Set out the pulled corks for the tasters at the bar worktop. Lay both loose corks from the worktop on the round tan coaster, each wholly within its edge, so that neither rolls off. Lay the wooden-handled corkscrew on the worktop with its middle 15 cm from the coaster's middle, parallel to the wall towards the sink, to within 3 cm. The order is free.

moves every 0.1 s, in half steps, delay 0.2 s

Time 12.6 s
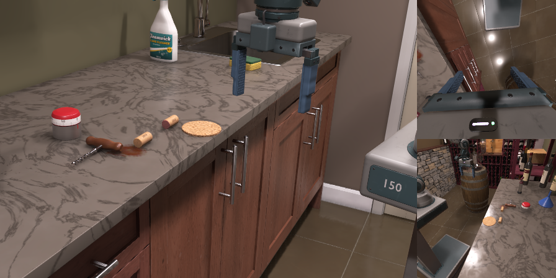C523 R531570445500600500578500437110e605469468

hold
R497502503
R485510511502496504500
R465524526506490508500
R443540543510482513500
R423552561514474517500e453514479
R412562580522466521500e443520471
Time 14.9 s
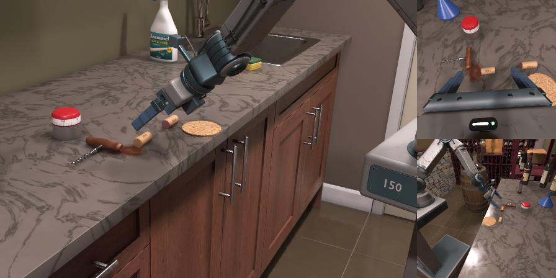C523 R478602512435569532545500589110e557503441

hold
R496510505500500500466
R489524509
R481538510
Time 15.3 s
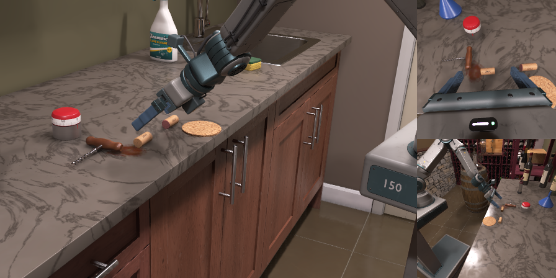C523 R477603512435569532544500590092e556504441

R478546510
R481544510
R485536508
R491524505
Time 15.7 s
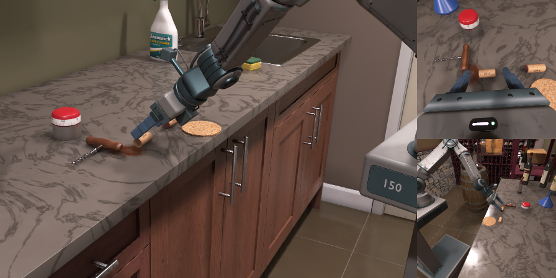C523 R473612514435569532544500590076e549513441

R493516502
R497508500
hold
hold
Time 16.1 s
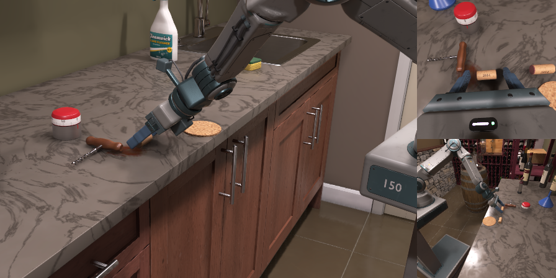C523 R472616515435569532544500590076e547517441

R500500500500500500460
R500500500500500500460
R500500500500500500460
R500498500500500500460
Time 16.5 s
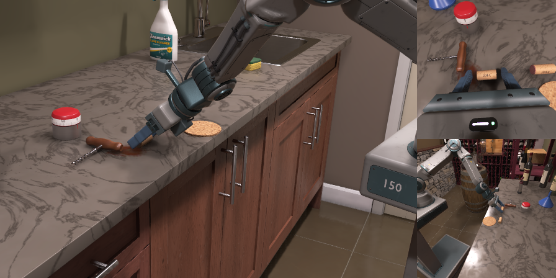C523 R472616515435569532544500590043e547517441

R500500500500500500490
R500500500500500500490
R500500500500500500490
hold
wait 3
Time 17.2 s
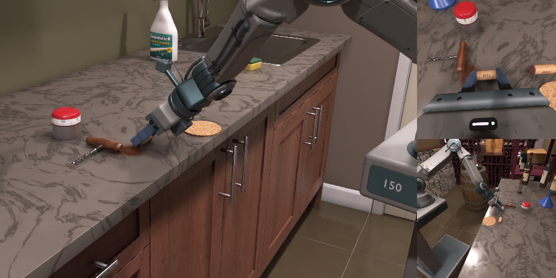C523 R472616515435569532544500590042e547517441

R502486501
R503472503
R518454515
R534446534
R554454553501502498500
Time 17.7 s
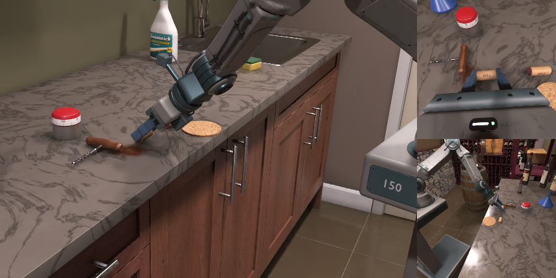C523 R473610516435569532544500590042e549512443

R569470568500502497500e515458544
R575486573498502499500e506472546
R575496576498504499500
R565508565
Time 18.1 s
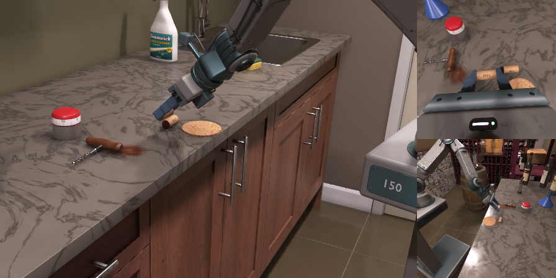C523 R487603529436570532545500589042e553503451

R554516553500502497500
R537520536
R519518521
R506512508
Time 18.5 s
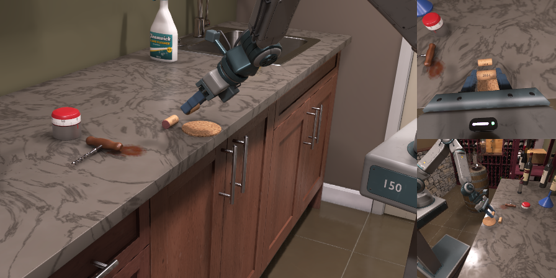C523 R499606541438571533547500588042e550504458

hold
hold
hold
R500510500
R500520500500502500500
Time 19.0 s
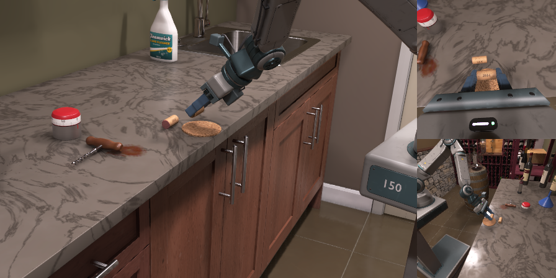C523 R500607542438571533547500588042e548505459

R500526500
R501528498
R502522501
R502514501499500502500
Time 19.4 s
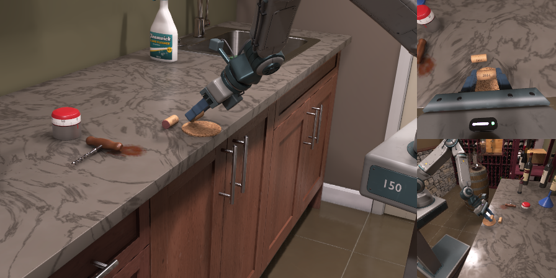C523 R500612541438571534547500588042e545510458

R500506500
hold
hold
hold
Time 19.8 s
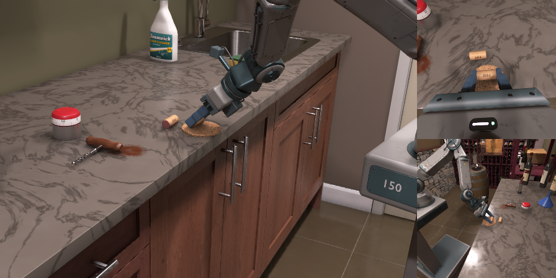C523 R500614542438571533547500588042e544512458

R500500500500500500522
hold
hold
hold
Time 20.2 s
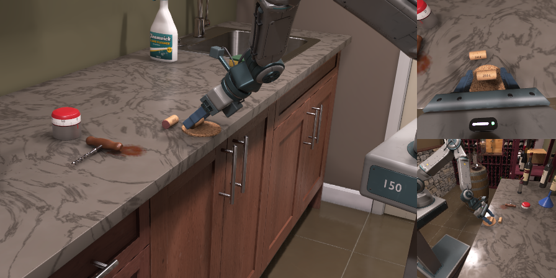C523 R500614542438571533547500588064e544512458

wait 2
R507486498
R509472495
R494458495
R474454497502498501511
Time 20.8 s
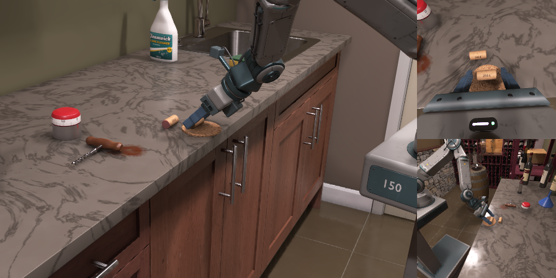C523 R501613541438571533547500588064e546509458

R455466501
R448484503502498501500
R456498505
R472504503
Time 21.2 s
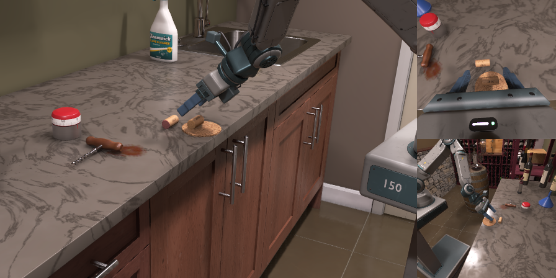C523 R494605541437570533546500589075e549505459

R489502501
R497502500500500503500
hold
R500500500
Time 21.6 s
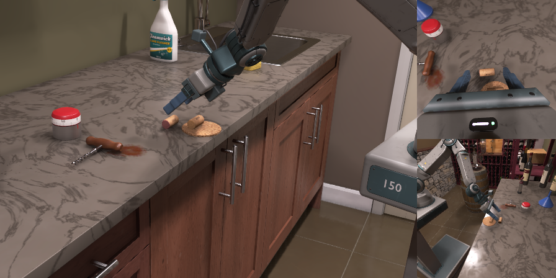C523 R489605542436570533546500589075e548506459

R500500500
R497508503500498500500
R493518505
R488530505
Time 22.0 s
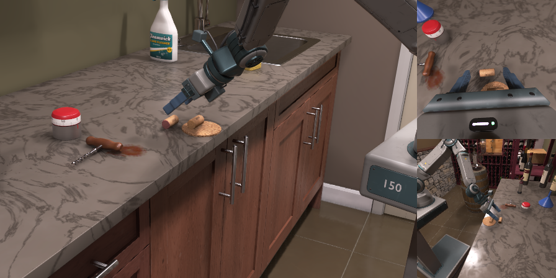C523 R489605542436569533546500589075e547507459

R485536506500498500500
R486534507
R488528508
R492518504
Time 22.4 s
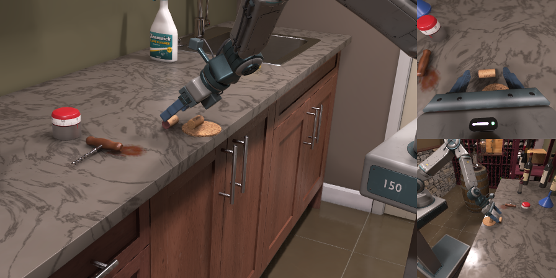C523 R486612543435569532545500589075e542514461

R496512502
R497506500
hold
hold
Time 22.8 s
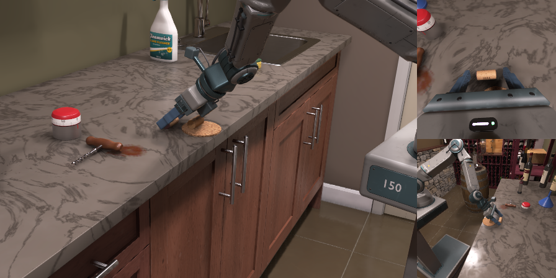C523 R485616544435569532545500589075e540517461

R500498500500500500460
R500498500500500500460
R500500500500500500460
R500500500500500500490
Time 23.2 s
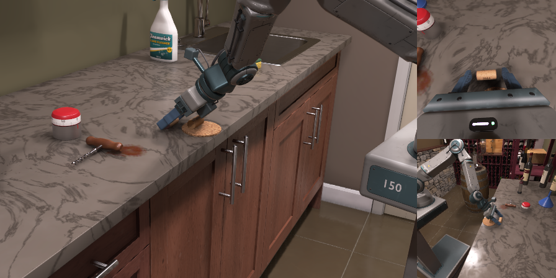C523 R485616544435569532545500589043e540517461

R500500500500500500490
R500500500500500500490
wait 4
R500488500
R503476500
R517460496
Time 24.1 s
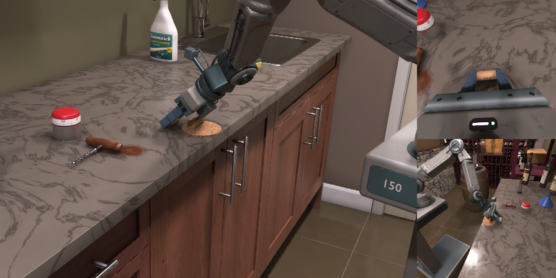C523 R485615544435569532545500589042e541516461

R535450490501502498500
R560458485500502497500
R578474482498502496500
R578492482
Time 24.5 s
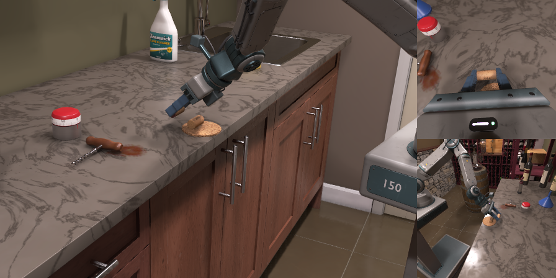C523 R492606542436570533545500589042e547507459

R564504483498502499500
R543512489498504499500
R522514495
R510510498
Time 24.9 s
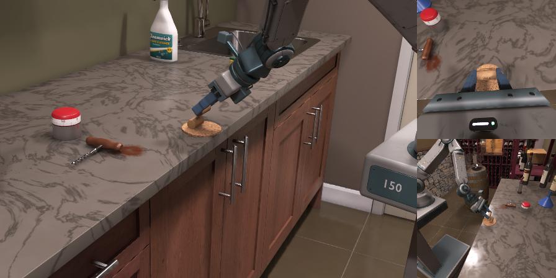C523 R505606538438571533547500588042e551503456

R503504500
hold
hold
R500512500
R500522500
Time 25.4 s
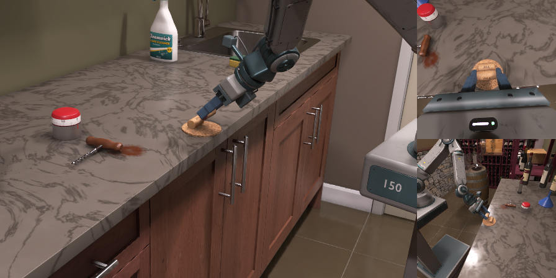C523 R507607538438571533547500588042e550504456

R500528500
R500526500
R503522500
R500514500
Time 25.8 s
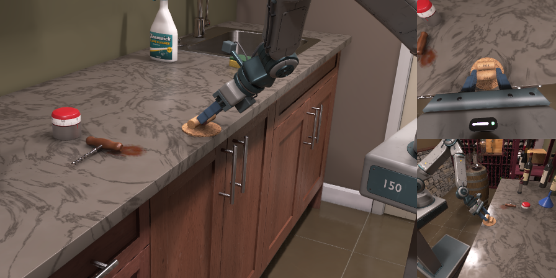C523 R507612538438571533547500588042e546509456

hold
R500502500
hold
hold
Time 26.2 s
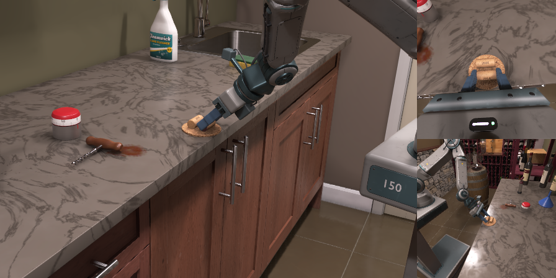C523 R507614538438571533547500588042e545511455

R500500500501500498522
hold
hold
hold
hold
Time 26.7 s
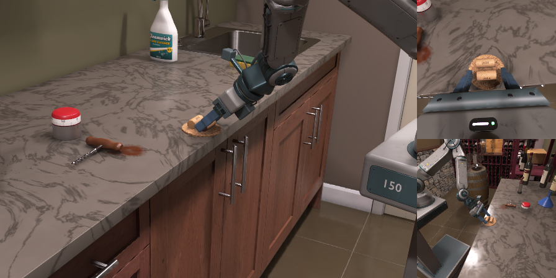C523 R507614538438571534547499588064e545511455

hold
R507486495
R511468491
R502450476
R484444460500500500487
R455454444
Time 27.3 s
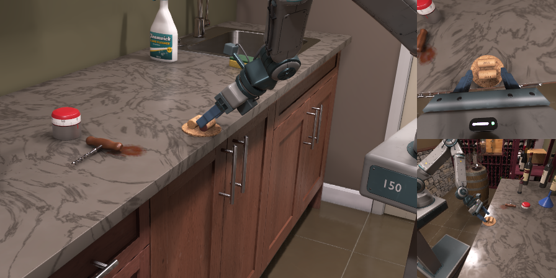C523 R508608536438571534547499588064e550505453

R435470438500502503500
R422486435
R419492435
R418496436502502501500
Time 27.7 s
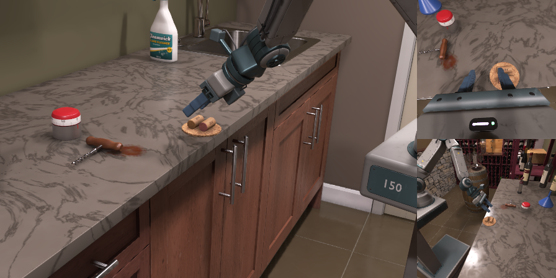C523 R495601523438570534548500588051e558499445

R418500439
R416504438
R418506442502500501500
R428510452
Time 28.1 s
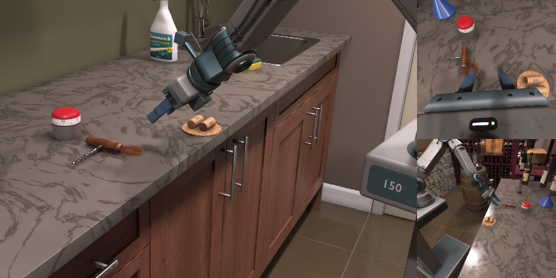C523 R477601510438570535549499587051e558502441

R438516461500500503500
R457516477
R473516488
R490508497
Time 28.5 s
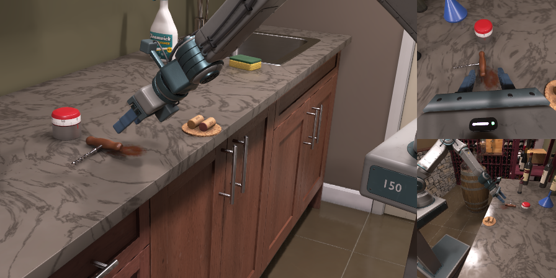C523 R464604502437569536549499587051e554507440

hold
R500500500500500500500
hold
hold
R497508503
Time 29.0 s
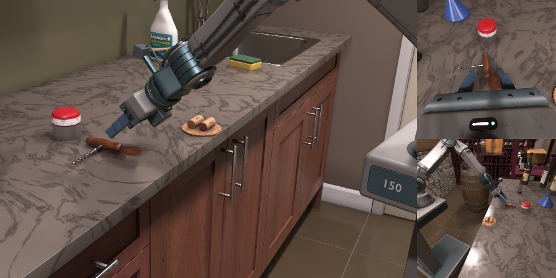C523 R462605502437569536549500587051e553508440

R493518505500496500500
R486530507
R482534509500496500500
R485534506
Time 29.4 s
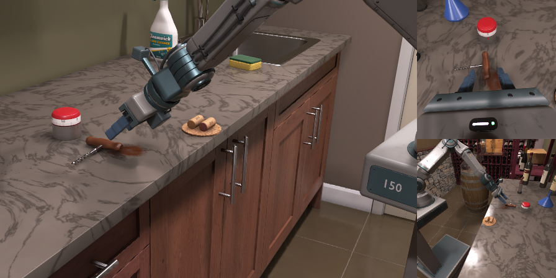C523 R461608503436569535548500588051e551512440

R489528507
R492520504
R495512503
hold
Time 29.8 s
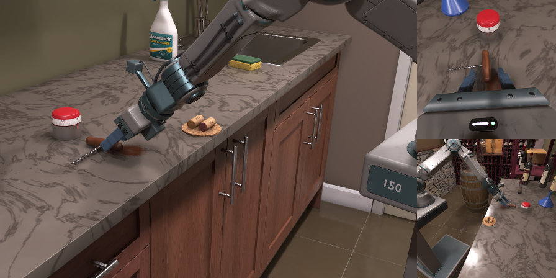C523 R458615504436569534547499588051e547518440

hold
R501500498500500500460
R500500500500500500460
R500500500500500500470
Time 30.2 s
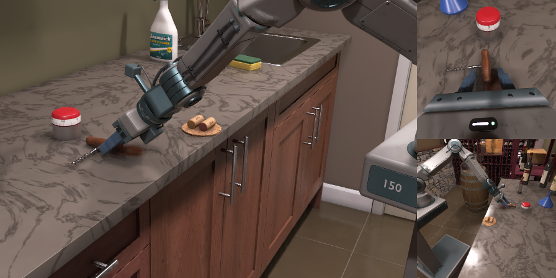C523 R458616504436569534547500588046e546518440

hold
hold
hold
R500488500
R503472503
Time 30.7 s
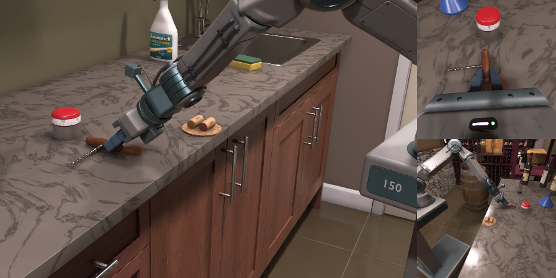C523 R458616504436569534547500588018e546518440

R516452516e520452522
R531440534e527440530
R549442554e527442533
R561456567500498500500e523452532
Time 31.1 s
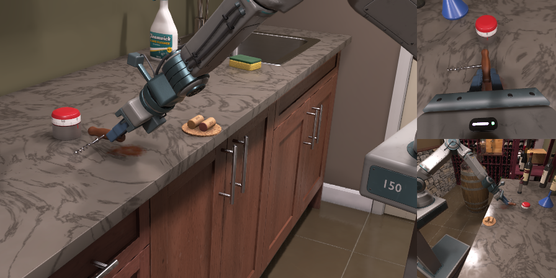C523 R461607508436569534547500588018e550510444

R568468575e518464531
R571476577e513470534
R572484579e509476536
R572488579e505480538
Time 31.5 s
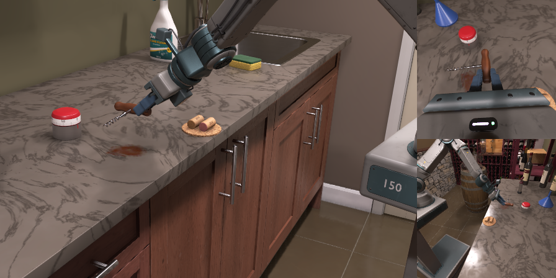C523 R475599523436569533546500589018e554501451

R572492579e501486543
R572492579e498488546
R574498580e495494550
R574500580e491498555
